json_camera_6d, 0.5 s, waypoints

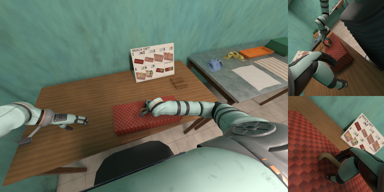R 25 92 640, -5 64 77, -18 -76 62, 36, tips 12 16 104, 19 65 105, 4 64 105. L -321 147 467, -1 60 80, -93 29 -22, 51, tips 12 -8 105, 18 -71 106, 3 -71 106. Base. Head -17 52. Camera 687, 1 -60 -80
{"right": {"position": [0.025, 0.092, 0.640], "rotation": [-0.982, 0.104, -0.157, -0.180, -0.761, 0.624], "gripper": 0.036, "thumb": [0.012, 0.016, 0.104], "index": [0.019, 0.065, 0.105], "middle": [0.004, 0.064, 0.105]}, "left": {"position": [-0.321, 0.147, 0.467], "rotation": [0.369, 0.748, -0.552, -0.929, 0.293, -0.225], "gripper": 0.051, "thumb": [0.012, -0.008, 0.105], "index": [0.018, -0.071, 0.106], "middle": [0.003, -0.071, 0.106]}, "base": [0.000, 0.000, 0.000], "head": [-0.300, 0.902]}

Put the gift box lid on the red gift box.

{"right": {"position": [0.025, 0.087, 0.634], "rotation": [-0.982, 0.104, -0.157, -0.180, -0.761, 0.624], "gripper": 0.081, "thumb": [0.013, -0.011, 0.103], "index": [0.018, 0.089, 0.105], "middle": [0.004, 0.090, 0.105]}, "left": {"position": [-0.321, 0.147, 0.466], "rotation": [0.369, 0.748, -0.552, -0.929, 0.293, -0.225], "gripper": 0.081, "thumb": [0.012, 0.010, 0.104], "index": [0.018, -0.089, 0.104], "middle": [0.003, -0.089, 0.106]}, "base": [0.000, 0.000, 0.000], "head": [-0.299, 0.902]}
